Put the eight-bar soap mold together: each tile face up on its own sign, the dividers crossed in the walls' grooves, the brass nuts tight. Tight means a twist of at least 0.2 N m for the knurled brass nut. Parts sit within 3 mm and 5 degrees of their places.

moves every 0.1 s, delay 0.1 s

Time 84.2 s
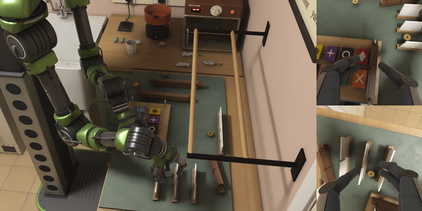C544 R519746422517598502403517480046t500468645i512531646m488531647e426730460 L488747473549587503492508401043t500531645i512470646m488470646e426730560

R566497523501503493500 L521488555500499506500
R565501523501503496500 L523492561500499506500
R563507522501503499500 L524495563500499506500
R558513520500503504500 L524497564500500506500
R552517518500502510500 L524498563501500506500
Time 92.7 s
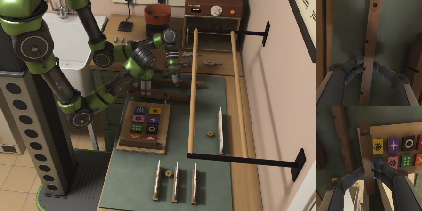C544 R490742528499600494488494401014t500483644i512514646m488514646e422732485 L526761567518598504491506401014t500514644i512483646m488483646e436732585

R499504498497498500500
R499507498497498500500
R499508499
R498508499
R498507499
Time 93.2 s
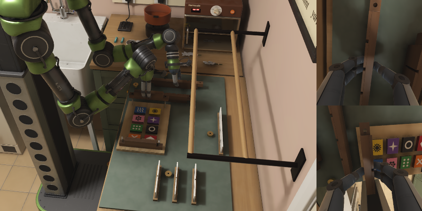C544 R490745528499600491490491401014t500483644i512514646m488514646e422732485 L526761567518598504491506401014t500514644i512483646m488483646e436732585

hold
R499502500
hold
R499500500
hold
hold
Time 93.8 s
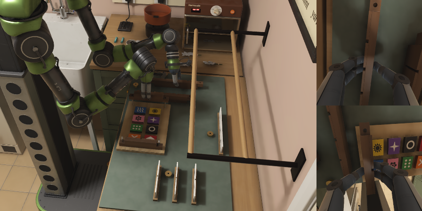C544 R490746528499600491490491401014t500483644i512514646m488514646e421732485 L526761567518598504491506401014t500514644i512483646m488483646e436732585

R499506499
R499514500
R499520500
R499521501
R499521501
R499519500500500499500
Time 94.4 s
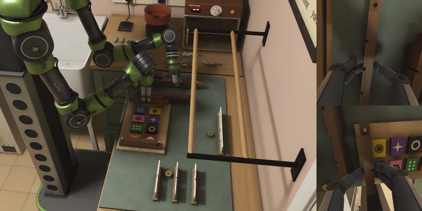C544 R490752528499600491490491401014t500483644i512514646m488514646e418733484 L526761567518598504491506401014t500514644i512483646m488483646e436732585

R499514500
hold
hold
hold
Rt500517493i500484493m500483493 L499492499500502499500
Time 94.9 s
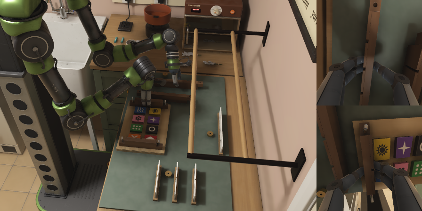C544 R490757528500600491490491401014t500483644i512514646m488514646e416733483 L526761567518598504491506401014t500514644i512483646m488483646e436732585

Rt500506498i500494498m500494498 L499486497500504498500
R499498500t500499500i500501500m500501500 L499479493500509495500
R499496500t500498500i500502500m500502500 L499477489500514491500t500478489m500522490
R499491500t500498500i500503500m500503500 L499478484502522487500
R499486499 L498481480504528483500
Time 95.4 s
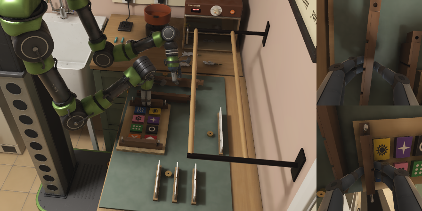C544 R490756528500600491490491401019t500481644i512517646m488516647e417733483 L527755565525597502480507402014t500514644i512483646m488483646e436732585

R500479494500501500500i500501500m500501500 L498485477506532480500
R501476488500503500500i500502500m500503500 L498488475508534478500
R504476477500506500500i500502500m500503500 L498491474510535478500
R507479465501509499500t500500501i500502500 L498493474512535478500
R510484452501513499500t500499501i500502500 L498495475514535478500
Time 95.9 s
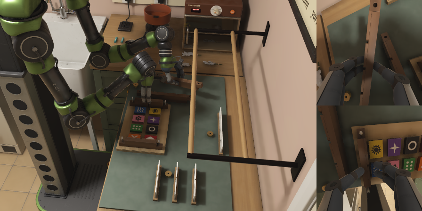C544 R491748523499600491486491401023t500480644i512519646m488520647e419733483 L527749555551586494444528422014t500514644i512484646m488483646e431733583

R512489443501515499500m500501500 L498496476516534479500
R513494437501516499500t500499500 L498496477518534480500
R514496435501517498500t500499500 L498496477520533481500
R514498435501517498500 L498495478522533482500
R514499435501517498500 L498494478524532482500
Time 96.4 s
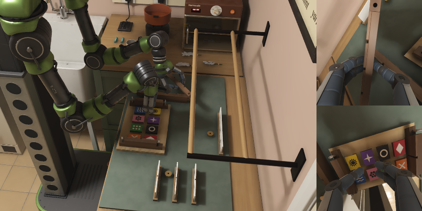C544 R497744500500600494465494407025t500479645i512521646m488521647e418733478 L527747545568571483428561465014t500514644i512484646m488483646e426734582

R514499435501517499500 L498493479525532483500
R514499434501517499500 L498492478527531484500
R514499435501517499500 L498490479528530486500
R514500435501517499500 L498489478529530486500
R514500435501517499500 L497487478529529488500
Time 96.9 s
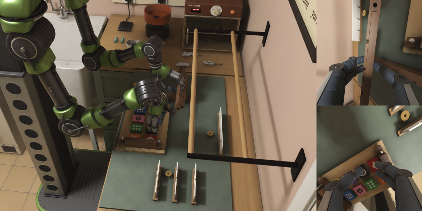C544 R503744473500600497443497418026t500478645i512521646m488521647e421732472 L527744536574562476442578522014t500514644i512484646m488483646e426734579

R514500435501517499500 L497486478530529488500
R514499435501517499500 L497485478531529490500
R514499436501517499500 L496484478532529491500
R513499441501516499500 L496482478532528493500
R511500448500514500500 L495482478532528495500
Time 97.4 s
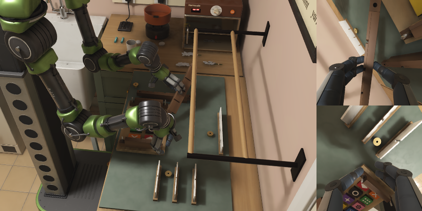C544 R510744446500600499425499434026t500478645i512521646m488521647e428730464 L526739527573563472474564573014t500514644i512484646m488483646e429733574

R508499460500511500500 L494482478532528498500
R505499472500508500500 L493482478532529500500
R502499485 L491483478532529503500
L490484478532529505500
L489486479531529507500
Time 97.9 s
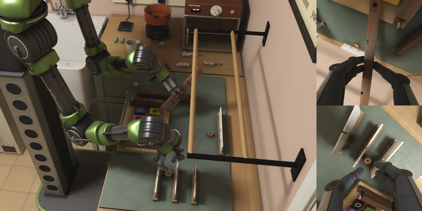C544 R513745432500600500417500444026t500478645i512521646m488521647e431728459 L524732517562574475510524597014t500514644i512484646m488483646e434730565

L488489480530530508500
L488492481529531509500
L488496482527532510500
L488499484526533511500
L487502484525534512500
